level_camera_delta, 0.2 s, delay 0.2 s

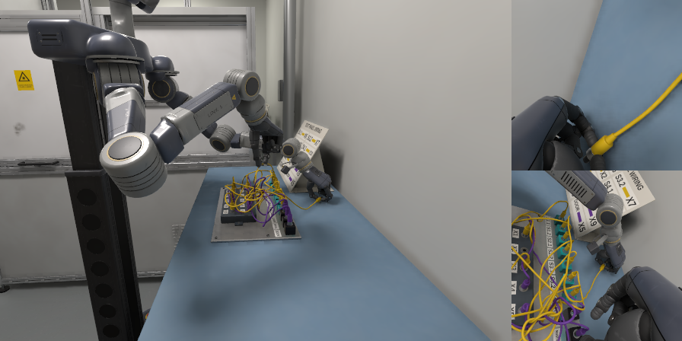R 16 185 784, 0 100 0, 54 0 84, 10, tips 15 29 124, 15 64 126, 6 43 74, -10 40 66, -21 39 59. L 245 405 1023, 15 97 21, -81 0 59, 1, tips 18 -35 106, 19 -59 107, 7 -44 65, -10 -40 58, -21 -39 53. Base. Camera 405, 0 26 96, 100 1 0

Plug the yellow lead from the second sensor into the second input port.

R500500500500500500501t500500500i500501500m500500499r500500500l500500500 L500471500500500500499t500498499i500503499m500500499r499498499l500499499 B500500500
